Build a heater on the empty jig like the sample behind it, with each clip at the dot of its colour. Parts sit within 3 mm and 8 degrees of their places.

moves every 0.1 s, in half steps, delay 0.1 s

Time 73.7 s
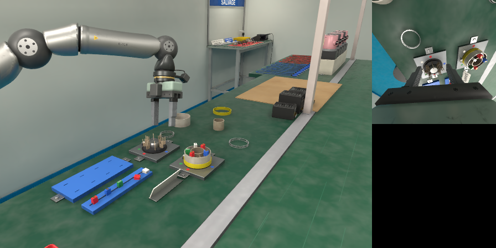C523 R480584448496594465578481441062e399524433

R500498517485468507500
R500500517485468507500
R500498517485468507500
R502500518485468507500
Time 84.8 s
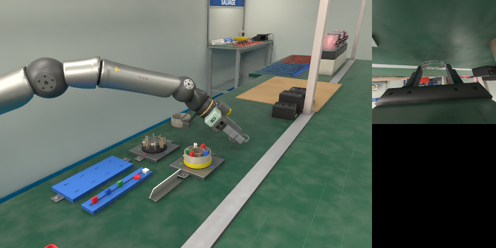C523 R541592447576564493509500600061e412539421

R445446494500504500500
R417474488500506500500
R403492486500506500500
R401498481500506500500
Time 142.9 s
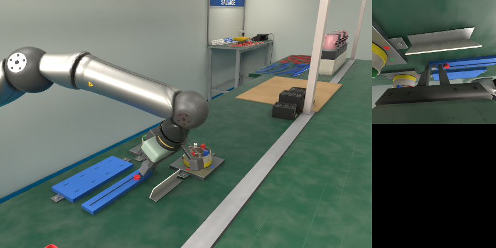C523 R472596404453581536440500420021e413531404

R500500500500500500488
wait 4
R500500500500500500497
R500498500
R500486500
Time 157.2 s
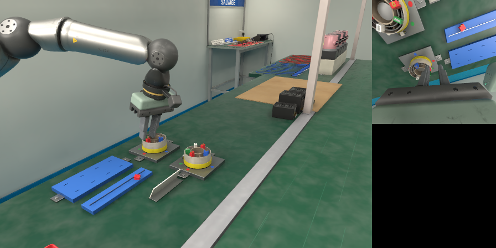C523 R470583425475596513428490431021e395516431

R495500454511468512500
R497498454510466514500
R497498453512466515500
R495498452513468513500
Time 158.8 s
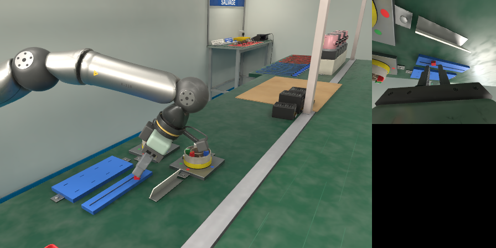C523 R468593397444583506489500401021e413532411

hold
R500508500
R500518500
R499518502
R500512500
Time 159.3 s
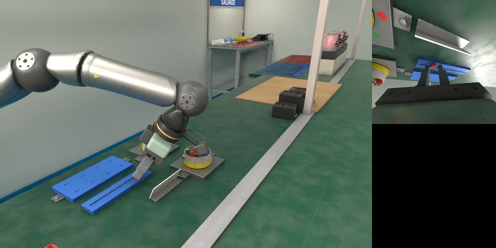C523 R468595397444583506489500401021e413533411

hold
hold
R500500500500500500488
hold
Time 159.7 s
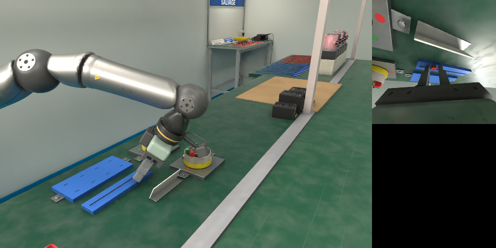C523 R468596397444583506489500401019e413533411

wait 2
R500500500500500500497
hold
R500498500
R500488500
R499472502
R499456502
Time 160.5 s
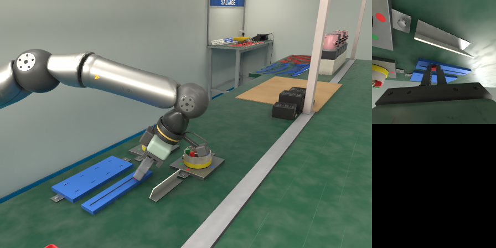C523 R468595397444583506489500401012e413533411

R497446503
R492454506499500496500
R490466511497502490500
R491480514492506480500e461450539
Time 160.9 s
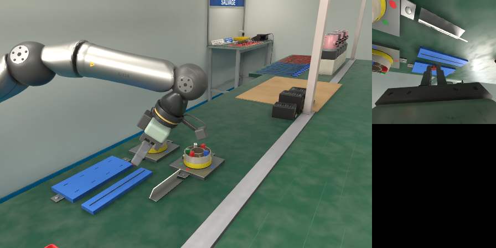C523 R467585398445584506489500401012e410528411

R494492513489508471500e449442550
R492496512488508468500
R492498512488508468500
R490498516488508466500
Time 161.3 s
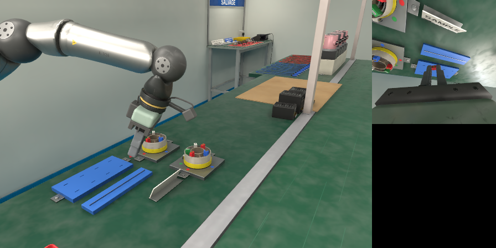C523 R465582401463593502483495402012e400516420

R488498515488508466500
R488500515488508468500
R488500517488508468500
R486500516488508466500
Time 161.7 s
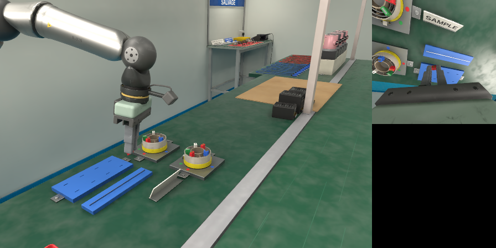C523 R463582404487599495475491404012e385504429

R487498514488510466500
R488498515488510468500e431476534
R488498517488508468500e433484536
R488498517486508468500
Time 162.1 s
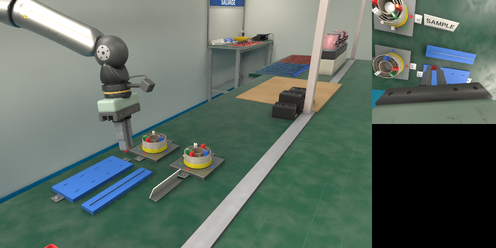C523 R460582407511598485466490407012e369497436

R486498516486508468500
R488498517488508466500
R487496514488508466500
R487496514488510468500
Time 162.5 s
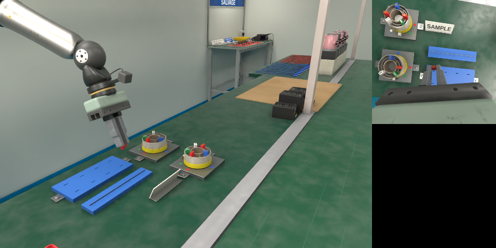C523 R457581411534591475458491410012e355495444

R486496516488510468500
R487498514488508468500
R487498513488508468500
R490500511488508466500
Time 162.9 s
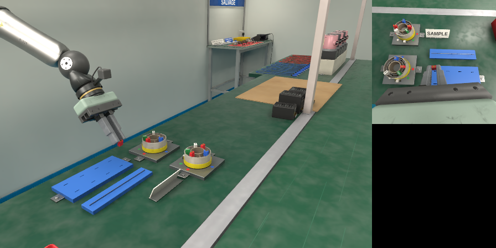C523 R454581414553577464450494414012e342501456

R490504511488508468500
R490510511489508475500
R490520511493504483500
R491540508497502490500
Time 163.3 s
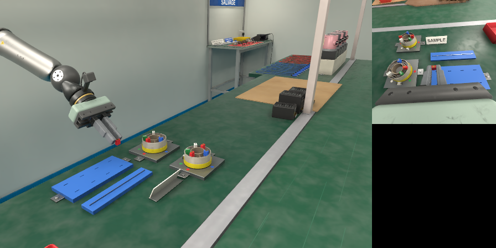C523 R452581417566560454444499417012e332516470

R492554504
R497550503
R497534501
R500518500
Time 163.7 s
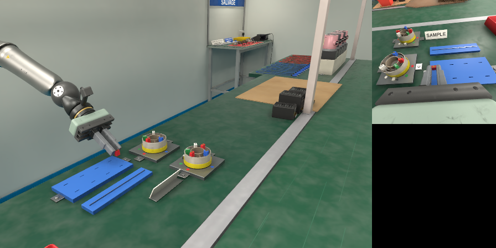C523 R450591418568556453443500418012e331524475

hold
hold
hold
R499508502501500503500
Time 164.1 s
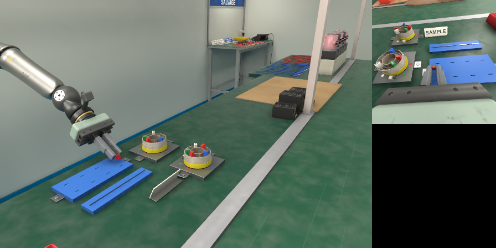C523 R450593418568556453443500418012e332525475

R499514502502500505500
R500510500
hold
hold
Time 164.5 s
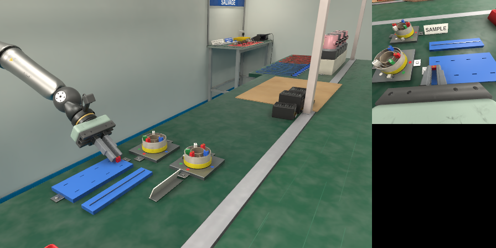C523 R450595419567558453443500418012e334524475

hold
hold
R499500497
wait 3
R502500501500500500507
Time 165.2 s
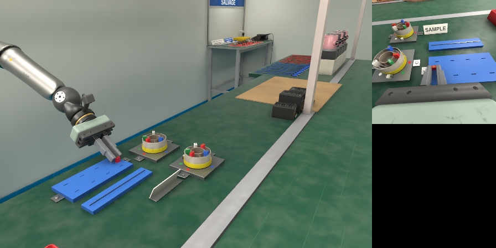C523 R450595418567558453443500418012e334523474

hold
hold
hold
R498492499502502501500
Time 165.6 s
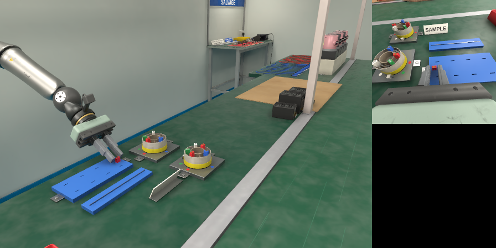C523 R450595418567558453443500418019e334524474

R498478499506506500500
R498468499510514501500
R498464499516522503500
R500466500520526505500
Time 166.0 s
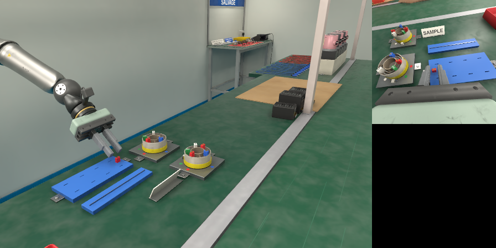C523 R450590418562561452437504423019e333522474

R501472496520528505500
R501482496520530505500
R501490498520530503500
R500496500520528503500
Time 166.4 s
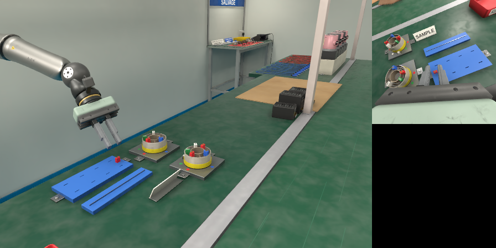C523 R450585418549571450421513440019e336522473

R498498499520528505500
R501498498520528505500
R503500499520528505500
R502500501522528503500
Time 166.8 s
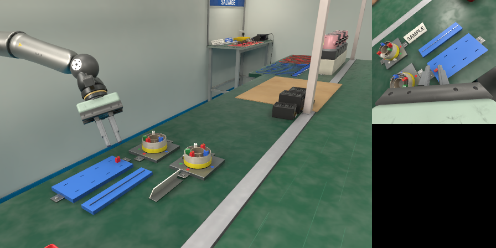C523 R450584417537580452410518461019e342522473

R500500500522528503500e532498492
R500502500520528505500
R504502501520528505500
R502502501520528503500
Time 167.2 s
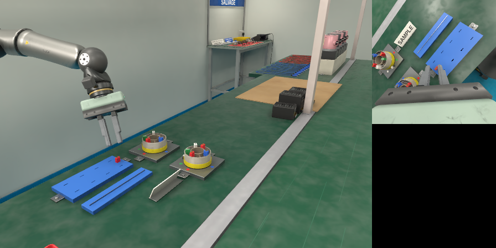C523 R450584418524588459403520485019e349522471

R502504501522528503500
R503504503521528505500
R504504501520528505500
R501504503520528503500
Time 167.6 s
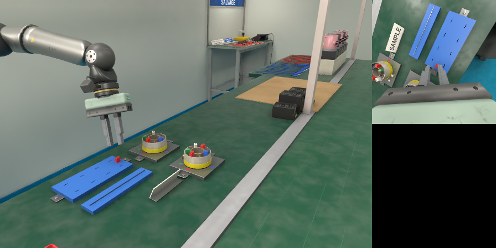C523 R451585418514594469402517510019e357519467

R501504503522528503500
R501504503520528505500
R501506503520528505500
R503510503520528503500
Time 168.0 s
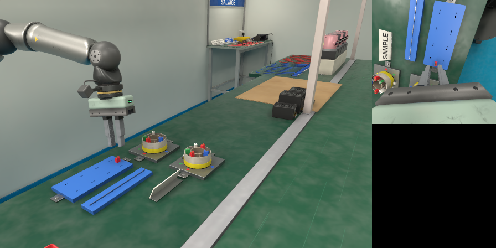C523 R451586419506598482406511533019e363518463

R505516504520528503500
R503522503520526505500e528504486
R502524501518524504500
R501522503512516502500
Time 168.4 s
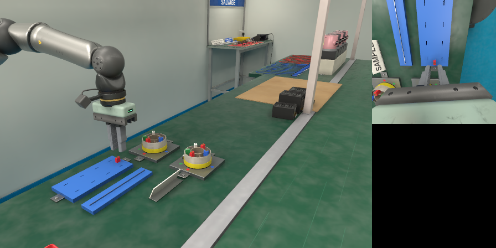C523 R452590419501600496415502553019e369517459

hold
hold
hold
R498512499
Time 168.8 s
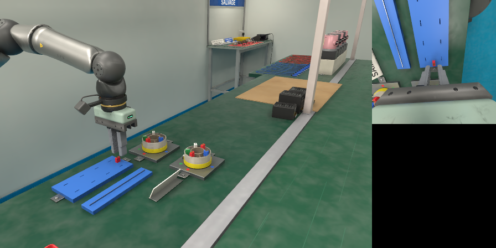C523 R452592419500600500418500557019e371518458

R498522499
R500518500
R500508500
hold
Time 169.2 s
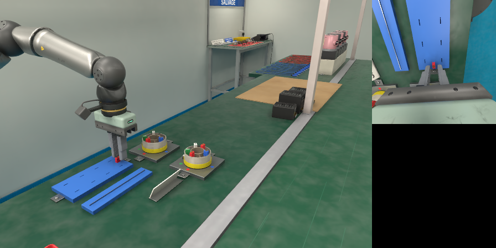C523 R452595419500600500418500557019e372518458

hold
R500500500500500500481
hold
hold
hold
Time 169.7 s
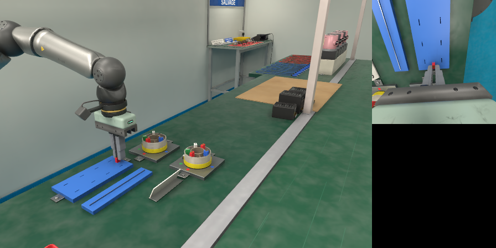C523 R451595419500600500418500557006e372519458

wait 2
R500484500
R502466501
R513450513
R529444527e506496494
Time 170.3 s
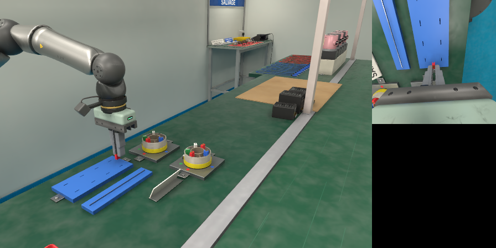C523 R452592419500600500418500557006e371517458

R548460546e522516497
R565486564e537530496
R573498572e547536493
R571500569e550538490
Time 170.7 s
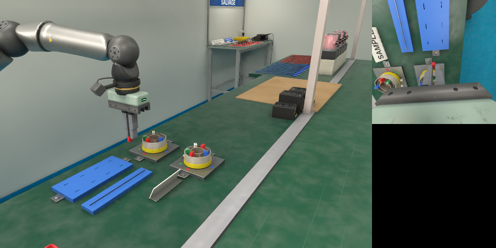C523 R462583429500600499418500557006e376520456

R561502561
R550502551
R534506535
R523510520
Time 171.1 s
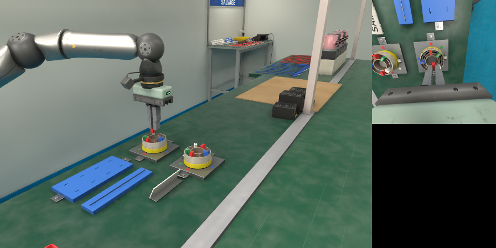C523 R475583442500600499418500557006e386527453

R509508510
R503502503
hold
R500500500
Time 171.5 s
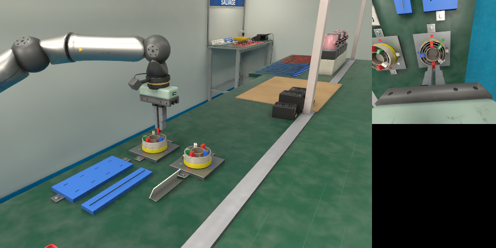C523 R478585445500600500418500557006e388529452

hold
R500506500
R502512501
R502514501
R501512498
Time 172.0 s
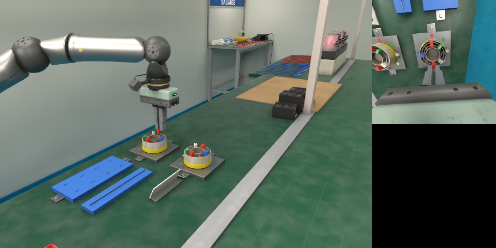C523 R478586445500600500418500557006e388530453

R501512498
R500510500
R500506500
hold
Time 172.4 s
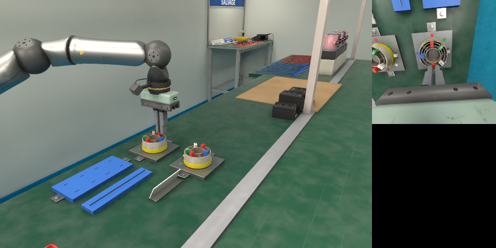C523 R479588445500600500418500557006e388531453

hold
R500502500500500500510
R500502500500500500506
hold
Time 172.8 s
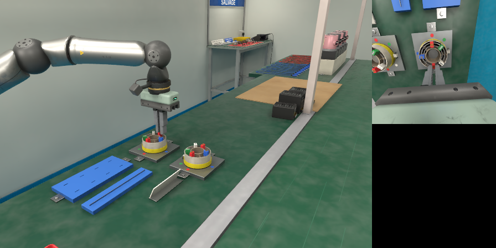C523 R479588445500600500418500557008e388531453

hold
R500490500
R500474500
R501454503
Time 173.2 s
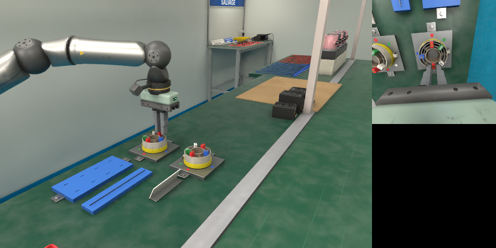C523 R479588445500600500418500557012e388530453

R504434508e505486485
R510428514500500500540
R514436520500500500540
R514450522500500500540
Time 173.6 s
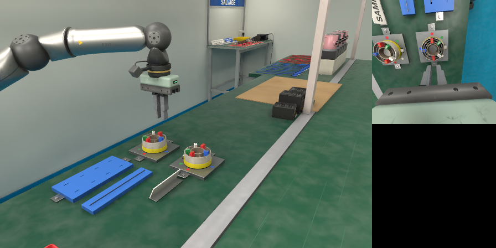C523 R480575447500600500418500557020e390527449

R511464518500500500530
R509480511
hold
R499500502
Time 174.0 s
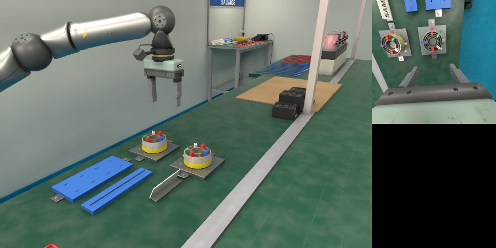C523 R482566451500600499418501557080e394527444

hold
hold
hold
hold
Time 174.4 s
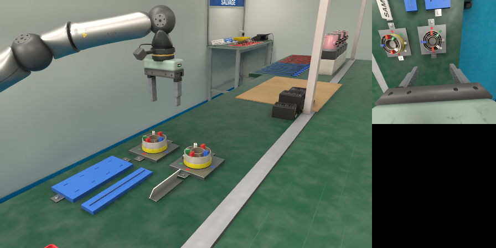C523 R482566451500600500418500557080e394527444

hold
hold
hold
hold
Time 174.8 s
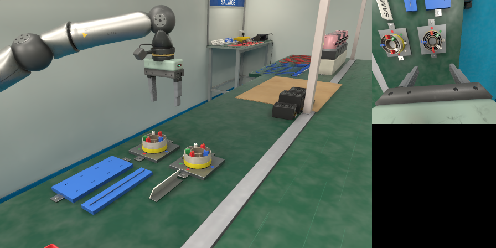C523 R482566451500600500418500557080e394527444

hold
hold
hold
hold
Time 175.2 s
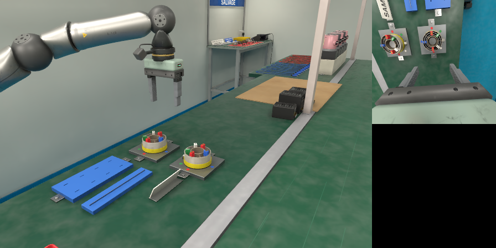C523 R482566451500600500418500557080e394527444

done
